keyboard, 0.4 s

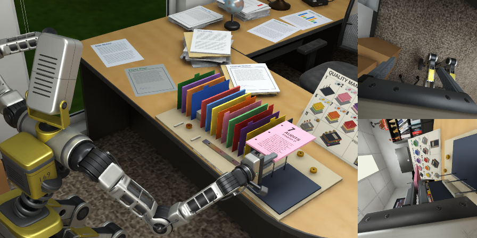R 345 1031 1195, 79 0 62, 3 100 -4, 6. L -504 1053 1702, 0 100 0, 76 0 -65, 110. Base. Camera 1972, 1 59 81, 100 -2 0

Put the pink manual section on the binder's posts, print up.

R> d21 f70 s32 i2 j1 x6
